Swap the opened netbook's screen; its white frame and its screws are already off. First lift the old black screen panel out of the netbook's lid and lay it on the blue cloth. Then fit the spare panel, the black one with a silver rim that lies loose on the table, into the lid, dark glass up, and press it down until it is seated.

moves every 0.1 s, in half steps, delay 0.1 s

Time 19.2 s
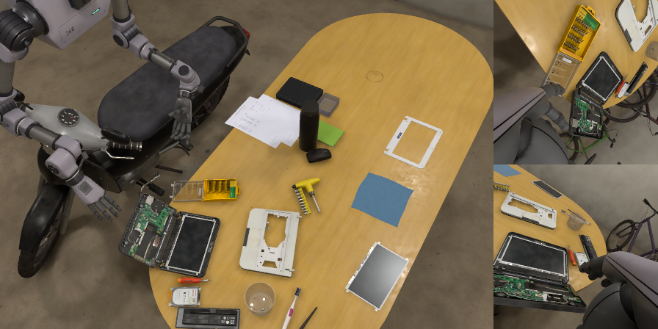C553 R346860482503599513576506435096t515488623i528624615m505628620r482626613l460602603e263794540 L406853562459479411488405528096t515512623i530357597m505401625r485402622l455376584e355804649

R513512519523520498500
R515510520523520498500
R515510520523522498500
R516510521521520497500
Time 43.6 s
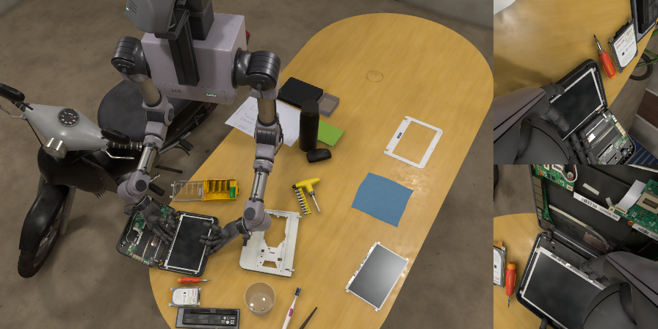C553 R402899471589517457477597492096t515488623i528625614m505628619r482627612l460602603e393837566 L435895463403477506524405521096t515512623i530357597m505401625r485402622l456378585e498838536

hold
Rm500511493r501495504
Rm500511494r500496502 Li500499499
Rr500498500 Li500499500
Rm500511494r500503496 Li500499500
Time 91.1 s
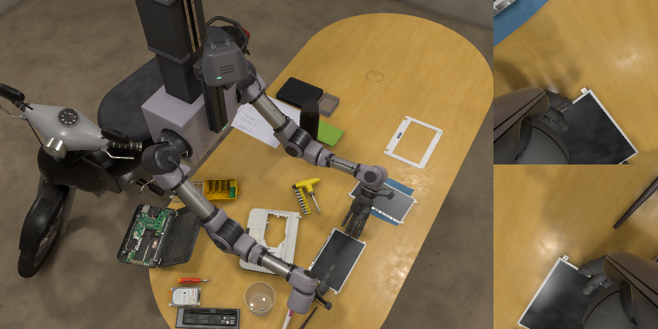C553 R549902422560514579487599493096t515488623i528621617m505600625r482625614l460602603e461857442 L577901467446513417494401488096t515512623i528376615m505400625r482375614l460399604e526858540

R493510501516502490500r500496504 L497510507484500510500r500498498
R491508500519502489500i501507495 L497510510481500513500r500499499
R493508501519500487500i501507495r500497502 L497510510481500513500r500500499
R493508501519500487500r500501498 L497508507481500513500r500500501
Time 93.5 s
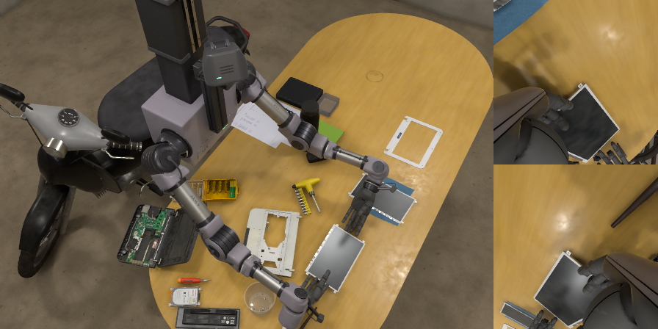C553 R545897419563490577500599513096t515488623i527620617m505600625r482625616l460602603e455858435 L579897473450489414508401509096t515512623i528378616m505400625r482375615l460399604e529859549

R496502509508512502500 L490504502499484511500r500499498
R496504509509510504500r501492504 L493502501501486512500r500502500
R496506509511508505500 L493506501503490512500r501509505
R497508507510506507500 L494508499504494515500r501512507
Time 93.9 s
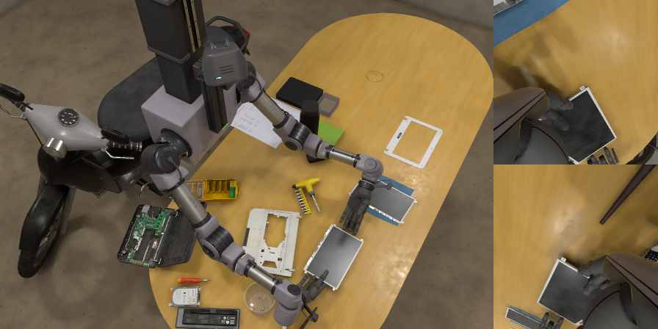C553 R543899420568490573497599517096t515488623i527620617m505600625r482622617l460602603e451862437 L578898474458489410512401506096t515512623i528378616m505400625r481368609l460399604e525863552

R499506506510504507500 L494508495506496516500
R501506507510502507500 L495506493506496516500
R503506508510502507500 L495506493502498514500
R503504508509502504500 L495504493501498512500i500498499
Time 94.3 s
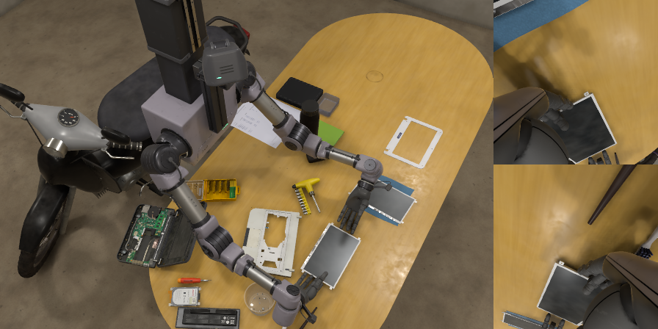C553 R542900420569491571490597521096t515488623i527620617m505600625r482623616l460602603e452861437 L578900475461492408521402500096t515512623i528378616m505400625r482372611l460399604e526862551

R505502509
hold
hold
hold
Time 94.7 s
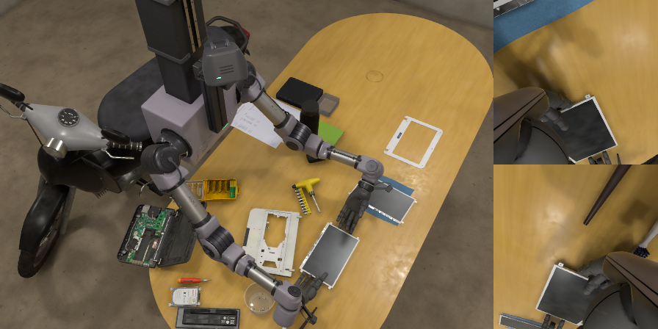C553 R542901420569492571488597523096t515488623i527620617m505600625r482623616l460602603e452860437 L578901475461492408524403498096t515512623i528376615m505400625r482373611l460399604e527861551

R507498508505498498500 L497498492496500505500
R510498507505492498500
R513498506506490496500 L496498489494502504500
R510498507506490496500 L496498489494504504500
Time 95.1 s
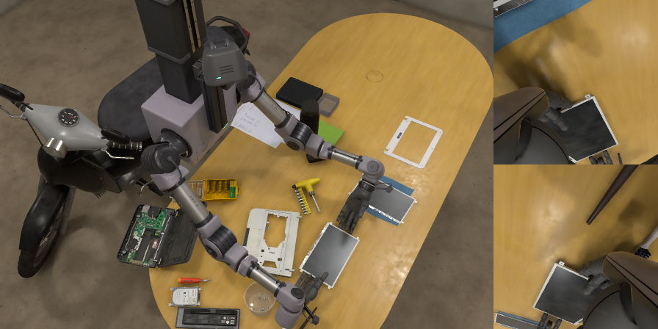C553 R542901420564490576487596523096t515488623i527620617m505600625r482623616l460602603e457856435 L578901475458491409525403498096t515512623i528377615m505400625r482373612l460399604e528860550

R507500508506492496500 L496498489494504504500
R509498509504494497500 L496498489494504504500
R508498511504496497500
Ri501506496 L495498491496500503500
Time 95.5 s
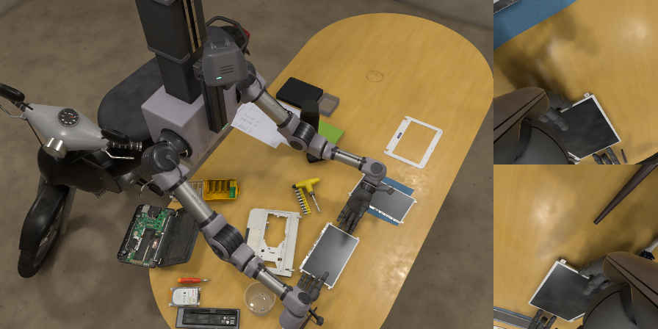C553 R543901421560490579486596523096t515488623i528620617m505600625r482623616l460602603e462850432 L577901474455490411525403498096t515512623i528376615m505400625r482373612l460399604e531857547

R505496509504500497500i501507495 L495496493495500502500i500499499
R505494509503500495500i501507495 L493492492494500499500i500497497
R505492509502502492500i501507495 L494488495492498498500i500496497
R502488510500502491500i500503498 L492486494492498498500i500499500
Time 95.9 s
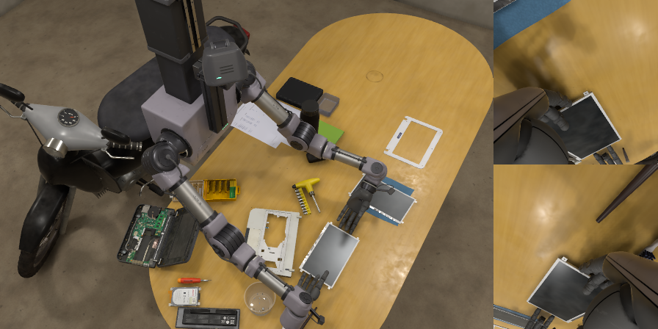C553 R543900421559490580488597521096t515488623i528625614m505600625r482624616l460602603e461851433 L577900474454490412523403499096t515512623i528374613m505400625r482373612l460399604e530858548

R501484512500502491500i500499500 L491482496493498497500i500502502
R502482510502502492500 L492480494493496497500
R503482508i500499501 L494480495492496498500
R503484508504504495500 L496482494i500501501
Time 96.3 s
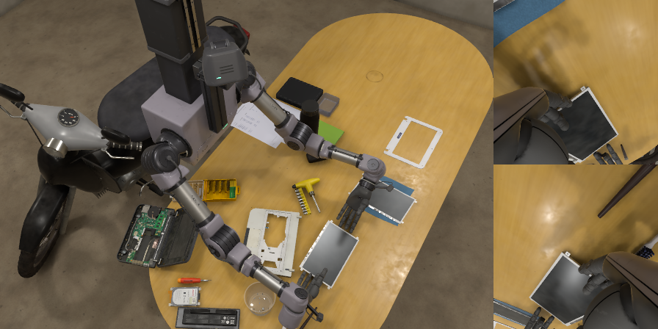C553 R542897422558490581491598519096t515488623i528621617m505600625r482624616l460602603e457856435 L576896475454490412519402501096t515512623i528375615m505400625r482374612l460399604e527861551

R505486507 L496484494
R505490507 L496488494
hold
hold
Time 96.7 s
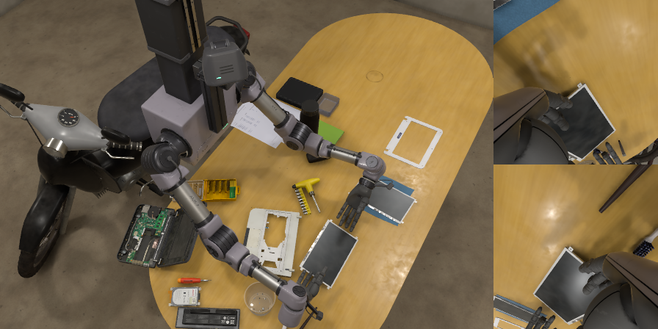C553 R542895423559488580493598520096t515488623i528624615m505600625r483617619l460602603e456857435 L576894474454488412519402503096t515512623i528376615m505400625r482380615l460399604e527861551

L500500500
hold
hold
hold
Rr500503497
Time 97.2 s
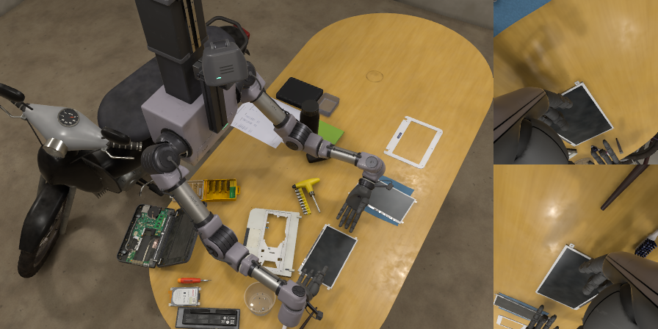C553 R542895423560487579493598521096t515488623i528624615m505600625r483617620l460602603e456857435 L576894474455487412520402504096t515512623i528376615m505400625r483380616l460399604e527862551

Rr499506496
Rr499507495
hold
hold
